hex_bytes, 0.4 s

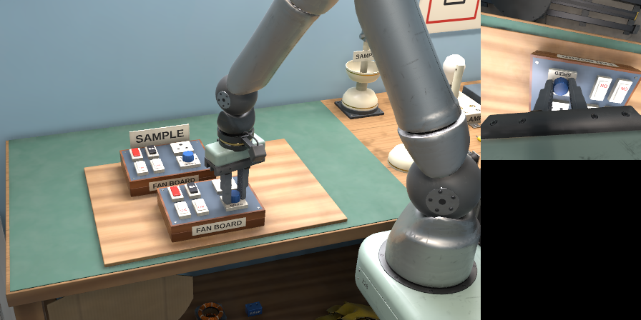R -1 705 1049, -1 100 1, -84 0 -54, 24. Base. Camera 1578, 1 51 86, 100 -2 0

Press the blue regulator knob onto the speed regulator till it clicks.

7FB8007E0800800800FFF800800800
